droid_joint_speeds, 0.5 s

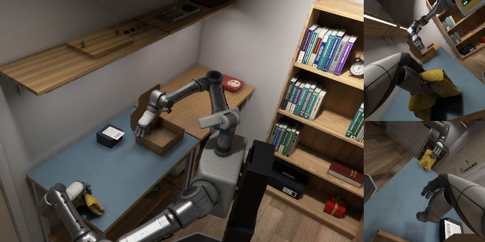R joints 69 89 -65 133 106 -47 -16, 503 -246 960, 0 0 -100, 32 95 0, 48, tips 13 19 134, 25 83 136, 6 83 136, -12 84 132. L joints 49 59 -38 88 134 -75 -72, 607 213 904, -7 -46 -89, 15 87 -46, 4, tips 17 -43 133, 24 -62 136, 7 -64 135, -12 -58 132. Torso joints 646. Base. Camera -13 1072 2161, 19 -78 -60, -95 -31 10

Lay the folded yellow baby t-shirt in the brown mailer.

[0.00, 0.03, 0.01, 0.01, 0.01, 0.01, 0.02, 0.49, 0.000, -0.003, 0.000, 0.000, 0.002, 0.000, 0.000, 0.005, 0.000, 0.000, 0.002, 0.000, 0.35, 0.07, -0.26, 0.40, -0.36, 0.14, 0.56, 1.00, 0.000, -0.001, 0.000, 0.000, 0.000, 0.000, 0.000, 0.000, 0.000, 0.000, 0.002, -0.001, 0.000, 0.000, 0.000, 0.000]
